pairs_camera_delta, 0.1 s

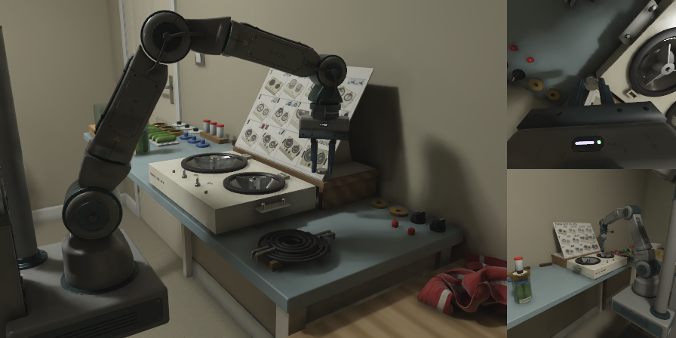R 162 -3 1014, 0 96 29, -98 -6 20, 26. Base. Camera 412, 0 -96 -29

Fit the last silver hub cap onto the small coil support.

position x=-63 y=-4 z=+12 rotation rx=+0.0 ry=-0.1 rz=+0.4 grip=-26 | base forward=+0 left=+0 turn_left=+0.0
